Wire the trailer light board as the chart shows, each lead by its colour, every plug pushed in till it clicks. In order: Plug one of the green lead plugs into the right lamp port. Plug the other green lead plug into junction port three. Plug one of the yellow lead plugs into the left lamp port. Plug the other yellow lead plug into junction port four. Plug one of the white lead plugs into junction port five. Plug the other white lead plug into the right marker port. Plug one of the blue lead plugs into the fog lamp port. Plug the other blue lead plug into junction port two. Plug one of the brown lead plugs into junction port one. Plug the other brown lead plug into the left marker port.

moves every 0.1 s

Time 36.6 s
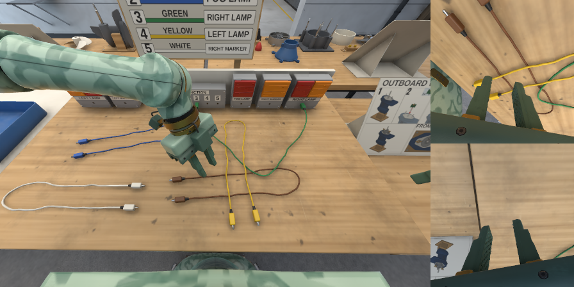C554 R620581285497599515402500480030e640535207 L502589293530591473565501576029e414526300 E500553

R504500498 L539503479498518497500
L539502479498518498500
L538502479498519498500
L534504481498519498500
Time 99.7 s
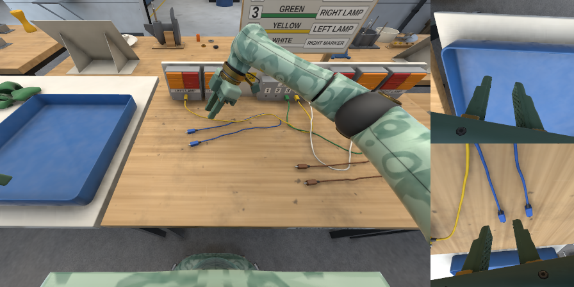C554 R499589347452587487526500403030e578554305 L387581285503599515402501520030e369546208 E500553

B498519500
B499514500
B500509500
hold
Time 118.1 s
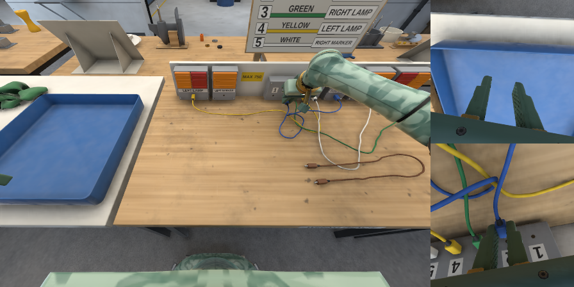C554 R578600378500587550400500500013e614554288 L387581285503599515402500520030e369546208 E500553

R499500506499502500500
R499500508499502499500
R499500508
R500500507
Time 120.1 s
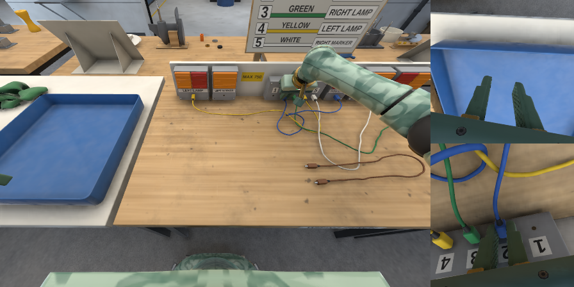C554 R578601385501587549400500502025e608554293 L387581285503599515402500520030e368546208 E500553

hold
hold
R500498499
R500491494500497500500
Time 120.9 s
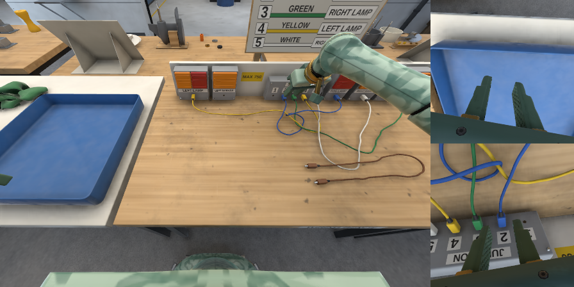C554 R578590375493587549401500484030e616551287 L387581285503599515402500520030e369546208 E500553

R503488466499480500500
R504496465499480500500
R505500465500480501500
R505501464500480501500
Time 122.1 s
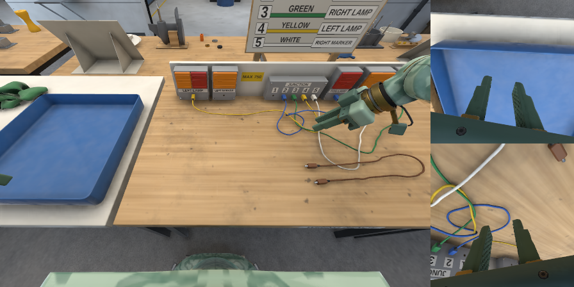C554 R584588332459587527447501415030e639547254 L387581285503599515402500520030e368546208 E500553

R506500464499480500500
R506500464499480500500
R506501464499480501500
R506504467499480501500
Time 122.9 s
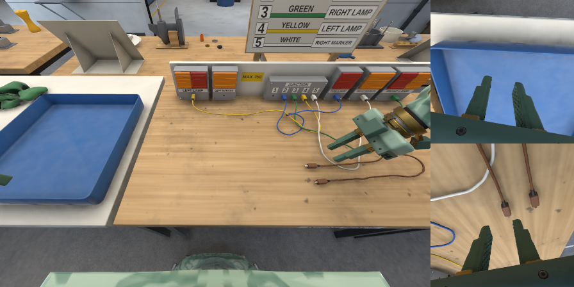C554 R588593309450587502498501400030e642543241 L387581285503599515402500520030e368546209 E500553

R500510496499491500500
R500506498499495500500
hold
hold
hold
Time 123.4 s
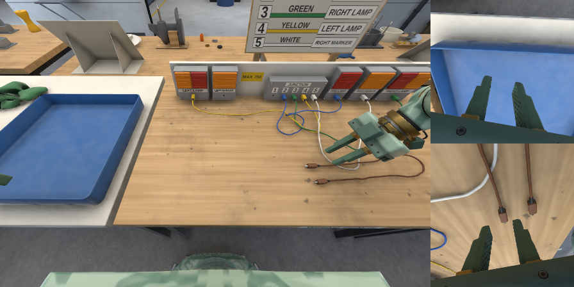C554 R588596308450587498504500400030e642544242 L387581285503599515402500520030e368546209 E500553

R494507499500501500500
R489515498501502500500
R486521498501503500500
R486521498
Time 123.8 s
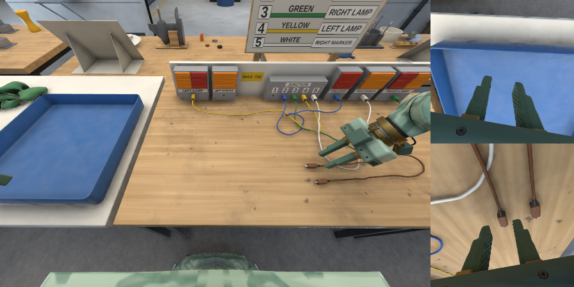C554 R585600308450587499503500400030e642545243 L387581285503599515402500520030e368546208 E500553

R488518498500501500500
R491514499
R495508499
R498503500
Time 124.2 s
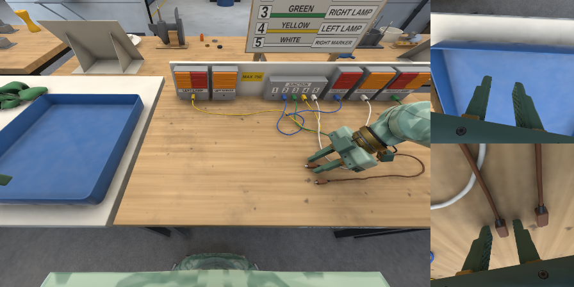C554 R581607308450587500501500400030e641548245 L387581285503599515402500520030e368546208 E500553

hold
hold
R500499499500500500470
hold
hold
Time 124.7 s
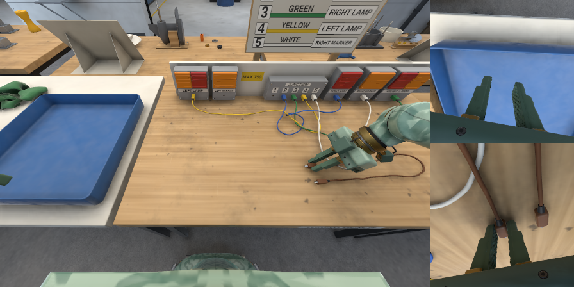C554 R580607307450587500501500400013e641548245 L387581285503599515402500520030e368546208 E500553

R500500500
hold
hold
R500491504500502500500
R498481509500505500500
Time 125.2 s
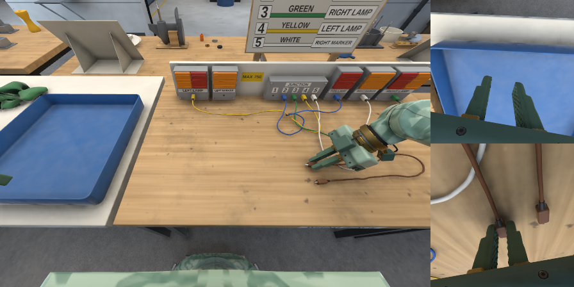C554 R580605309450587501499500400013e641548245 L387581285503599515402500520030e368546208 E500553

R496472516500510500500
R494467523500513500500e498495511
R494471528500516500500
R493479530500518500500
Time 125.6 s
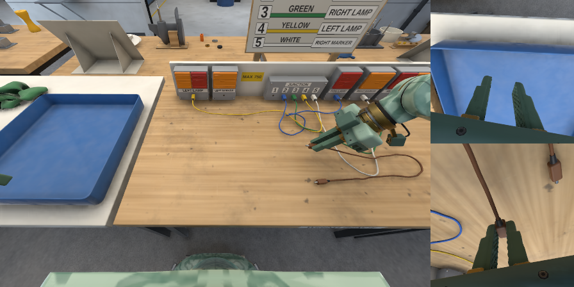C554 R578593318452587510479500402013e640546249 L387581285503599515402500520030e369546208 E500553

R493488530501518500500
R493493531501518500500
R493495530501519500500
R493496530501519500500
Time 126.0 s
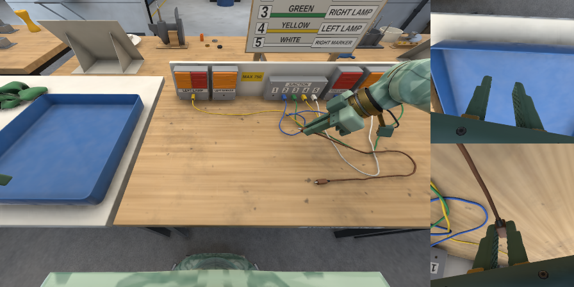C554 R575590331456587523454500411013e638548256 L387581285503599515402500520030e368546208 E500553

R493496530501518500500
R494496530500518500500
R494495530501518500500
R494496529501518500500
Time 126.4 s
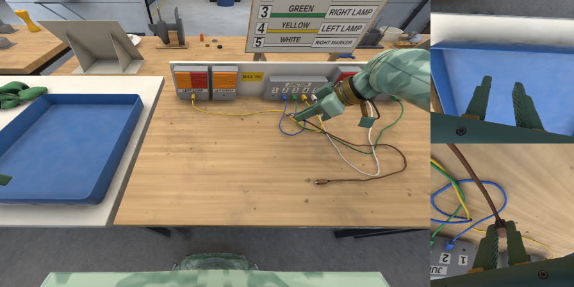C554 R573589342462587532435500424013e634550265 L387581285503599515402500520030e368546208 E500553

R494496529501519500500
R495496529500519499500
R494495529500518499500
R494495529501518500500
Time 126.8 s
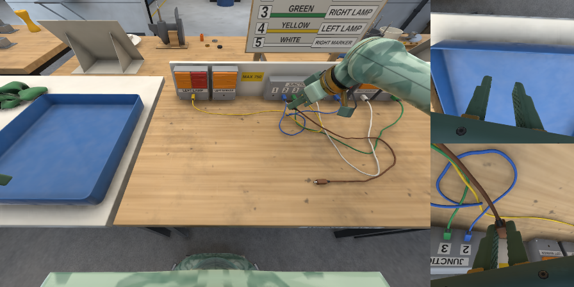C554 R570587356473587542415500447013e628550274 L387581285503599515402500520030e368546208 E500553

R495496528501518500500
R495497528501518500500
R495499527501518499500e481495521
R496502525500518499500
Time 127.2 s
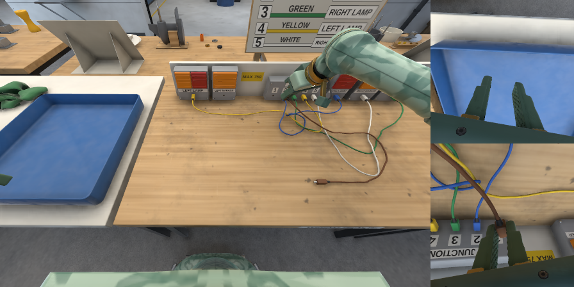C554 R568586368485587548404500471013e620549284 L387581285503599515402500520030e368546208 E500553

R497508523500517500500
R498515520501515500500
R499522517501514499500
R500526513500512499500
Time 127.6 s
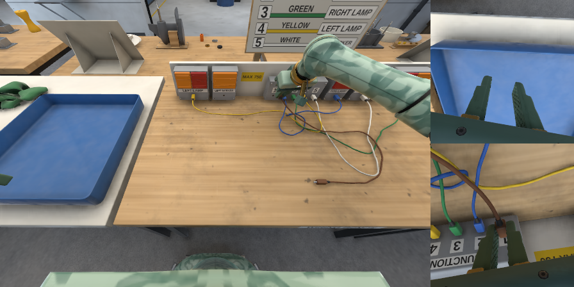C554 R567593376496587550400500492013e612550290 L387581285503599515402500520030e368546208 E500553

R500526508500509500500
R501520505501506500500
R501511502
R500504500500501500500
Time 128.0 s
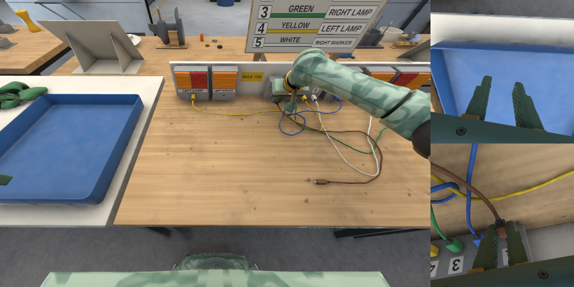C554 R567600379500587550400500500013e609554292 L387581285503599515402500520030e368546208 E500553

R500500499
hold
hold
R500500503500501500500
R499501506501502500500
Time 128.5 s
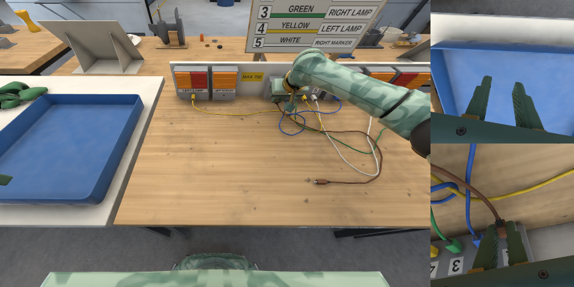C554 R568600379500587550400500501013e608554292 L387581285503599515402500520030e368546209 E500553

R499501507
R500500507
R500499507
R500499507
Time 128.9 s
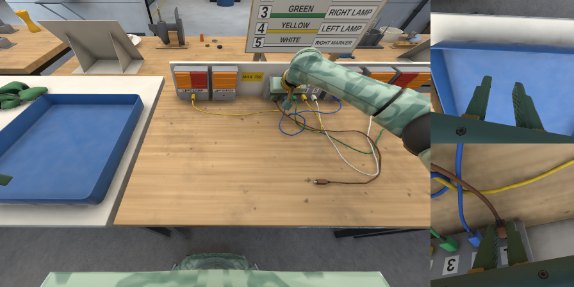C554 R567601383501586550400500502013e606554294 L387581285503599515402500520030e368546208 E500553

R500499506
R501499506
R501499507
R501499508
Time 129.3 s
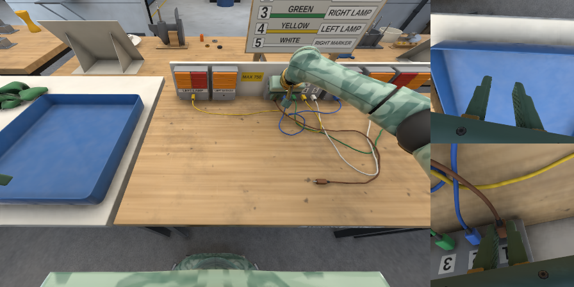C553 R567601384501587550400500502013e604554295 L387581285503599515402500520030e369546209 E500553

R501499510
R501499511502501500500
R501499509
R502499507
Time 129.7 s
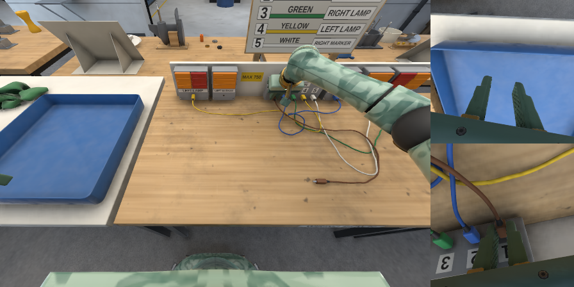C553 R567601386501587549400500502013e602554297 L387581285503599515402500520030e369546209 E500553

R502499503
R501499499
R501499498
hold
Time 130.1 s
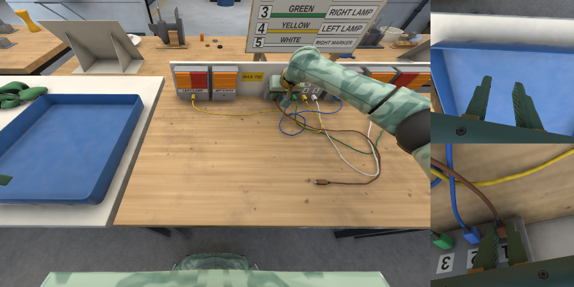C554 R567601385501586551400500502013e604555295 L387581285503599515402500520030e368546208 E500553

hold
R500499499500500500517
hold
hold
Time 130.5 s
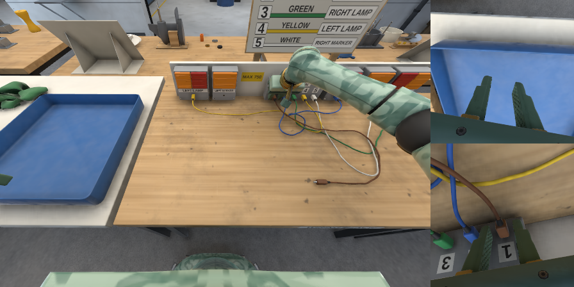C554 R567601385501586551400500502030e604555295 L387581285503599515402500520030e368546209 E500553

hold
R500498499
R500491494500497500500
R500482488500494500500
R501475478500490500500
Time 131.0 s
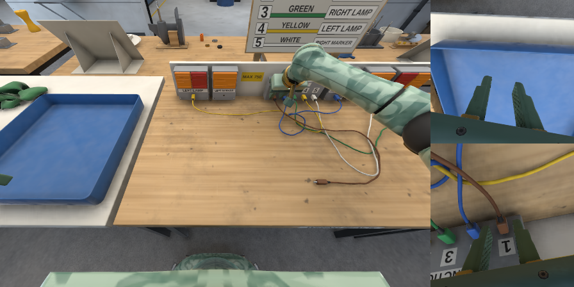C554 R567598383500586551400500500030e607553294 L387581285503599515402500520030e369546208 E500553

R503473470499486500500
R507479463499482500500e533489476
R509487460499481500500
R511495458499481500500
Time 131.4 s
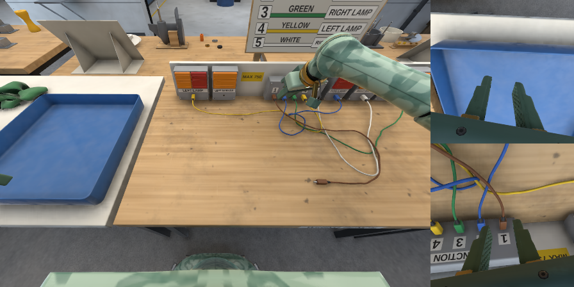C554 R569588368488586549403500475030e619549284 L387581285503599515402501520030e368546208 E500553

R511499458499481500500
R511501458499480501500
R512500457499480501500
R512500457499480500500
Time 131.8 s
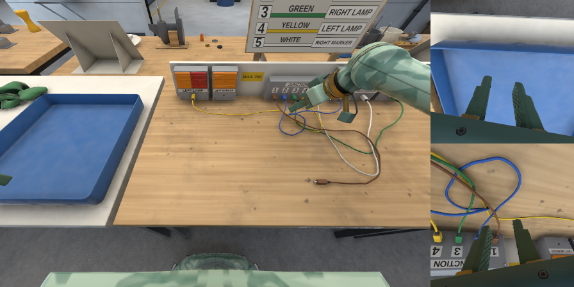C554 R574588351475586544414500450030e631549269 L387581285503599515402501520030e368546208 E500553

R512500458499481500500
R512501457499481500500
R512500457499480500500
R513501457499480500500
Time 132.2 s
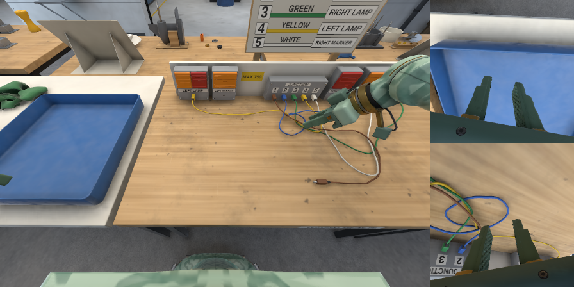C554 R579588333464586535431501428030e639546254 L387581285503599515402500520030e368546208 E500553

R513500458499481501500
R513500457499481501500
R513500457499480500500
R513501457499480500500
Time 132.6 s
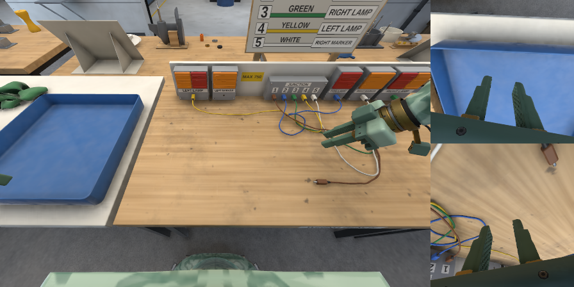C554 R584588316456587524453501412030e642541239 L387581285503599515402500520030e368546208 E500553

R512501458499480500500
R511503461499480500500
R510507466499481500500
R508511474499482500500
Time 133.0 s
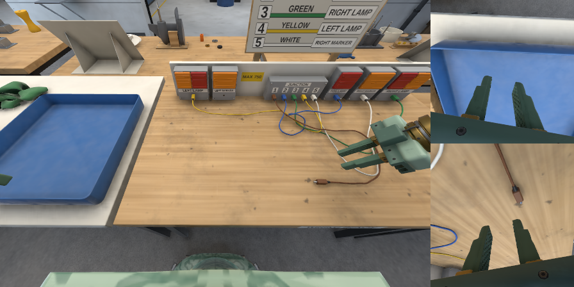C554 R588589302452587513476501403030e643536228 L387581285503599515402500520030e368546209 E500553

R506514482499484500500
R503513490500487500500
R501511495500491500500
hold
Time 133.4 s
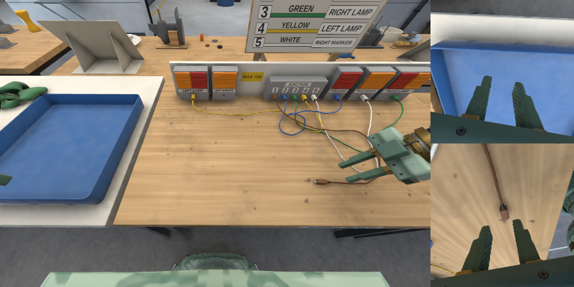C554 R590595295450587501498500400030e643536228 L387581285503599515402500520030e368546208 E500553

hold
hold
R494508498500501500500
R488517498500502500500
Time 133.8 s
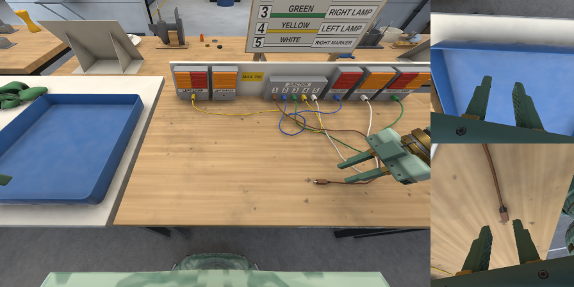C554 R589596295450587501498500400030e643537228 L387581285503599515402500520030e368546209 E500553

R485522497
R485521498500502500500
R488519499
R491515499
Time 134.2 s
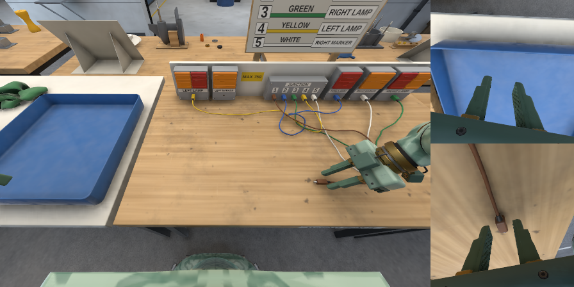C554 R584605294450587502496500400030e643539231 L387581285503599515402500520030e368546209 E500553

R495508499
hold
R500500500
R500500500500500500470
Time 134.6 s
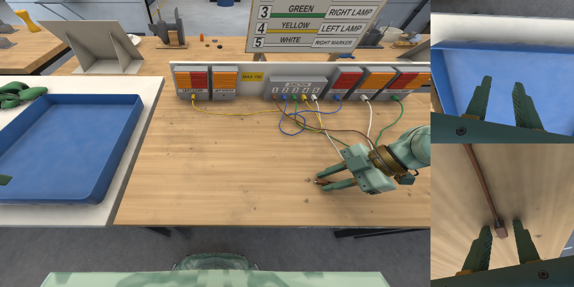C554 R582608294450587502496500400030e643540232 L387581285503599515402500520030e368546209 E500553

hold
R500499500
hold
hold
hold
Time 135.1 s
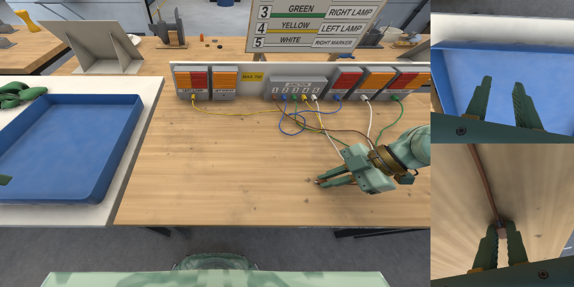C554 R582608294450587502496500400013e643540233 L387581285503599515402500520030e368546208 E500553

R497490503500502500500
R494480508500505500500
R487470516500510500500
R480467524500514500500
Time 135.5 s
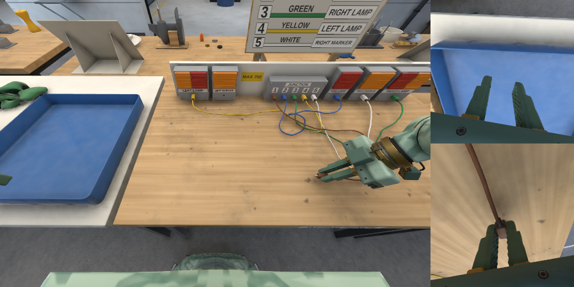C554 R581602297451587504491500400013e643540234 L387581285503599515402500520030e368546209 E500553

R473471531500516500500
R469480536500518500500
R466488540501519500500e490513545
R465493541501520500500
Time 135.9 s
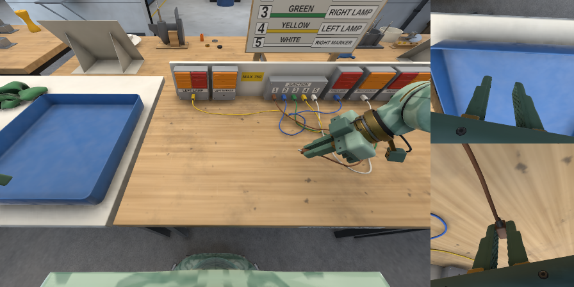C554 R569592310453587516467499406013e640545249 L387581285503599515402500520030e368546209 E500553

R464495541501520500500
R465496540501520500500
R465496540501520500500
R465496540501520500500
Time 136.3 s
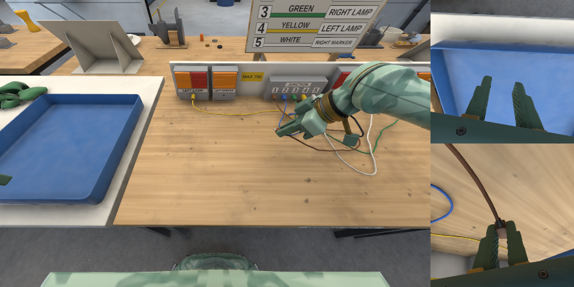C554 R552589329461587530439500421013e631549269 L387581285503599515402500520030e368546208 E500553

R466496540501519500500
R466495540501519500500
R466496540501520500500
R466496540501520500500
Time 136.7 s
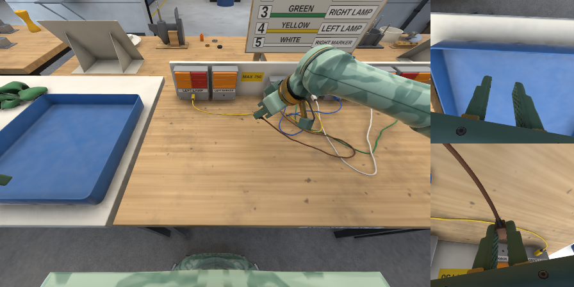C554 R538588346470587539419500441013e615550288 L387581285503599515402500520030e368546208 E500553

R467496539501520500500
R467496539501520500500
R468498538501519500500
R470501536501518499500e449491522
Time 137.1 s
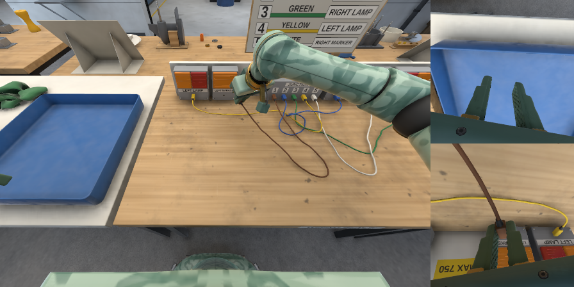C554 R524586363482587546406499465013e595547301 L387581285503599515402500520030e369546208 E500553

R476507532501517499500
R481513528501517500500
R488522523501516500500
R493528518501513500500
